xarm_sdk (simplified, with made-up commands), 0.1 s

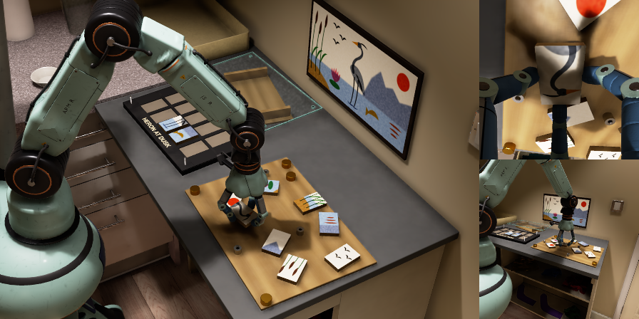R 404 -150 59, 0 1 -100, 98 -18 0, 47, tips 0 -32 147, 29 18 146, -24 15 146. Base. Camera -23 -1192 1171, 28 71 -64, 93 -37 0
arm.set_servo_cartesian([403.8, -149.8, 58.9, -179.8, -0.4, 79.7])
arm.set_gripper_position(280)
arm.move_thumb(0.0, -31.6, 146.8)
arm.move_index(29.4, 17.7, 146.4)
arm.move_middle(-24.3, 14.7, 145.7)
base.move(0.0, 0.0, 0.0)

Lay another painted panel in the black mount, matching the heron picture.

arm.set_servo_cartesian([408.7, -104.0, 76.8, -179.9, -0.8, 87.6])
arm.set_gripper_position(191)
arm.move_thumb(0.0, -24.3, 144.8)
arm.move_index(22.0, 10.0, 143.4)
arm.move_middle(-20.6, 12.8, 144.7)
